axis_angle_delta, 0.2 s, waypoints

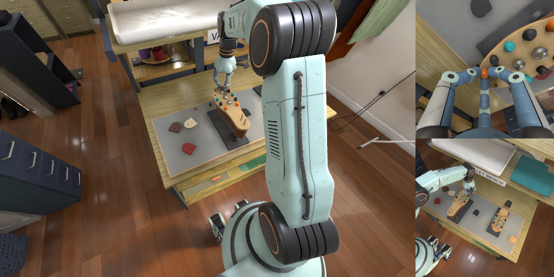R 557 -138 188, 0 -1 -100, -39 92 -1, 14, tips 0 -16 146, 13 7 147, -12 7 147. Base. Camera 37 181 661, 49 -22 -84, -41 -91 0

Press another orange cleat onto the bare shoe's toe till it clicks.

position: 0.0 -0.1 0.3; gripper: 2.0; thumb: 0.0 -0.3 0.0; index: 0.2 0.2 0.0; middle: -0.2 0.2 0.0
base: 0.0 0.0 0.0
